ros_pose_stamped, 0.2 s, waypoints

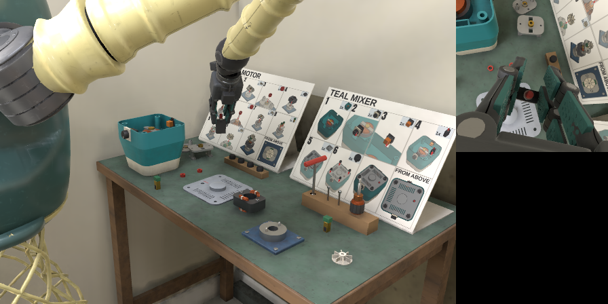R 668 24 1007, 23 51 -83, 89 -45 -3, 27. Camera -146 -1010 1383, 59 73 -35, 78 -63 0
pose: {position: {x: 0.6677, y: 0.0238, z: 1.0072}, orientation: {x: -0.818, y: -0.495, z: -0.242, w: 0.167}}
gripper: {position: 0.0270}

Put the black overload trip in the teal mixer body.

pose: {position: {x: 0.6425, y: 0.0669, z: 1.0216}, orientation: {x: -0.783, y: -0.550, z: -0.224, w: 0.187}}
gripper: {position: 0.0178}
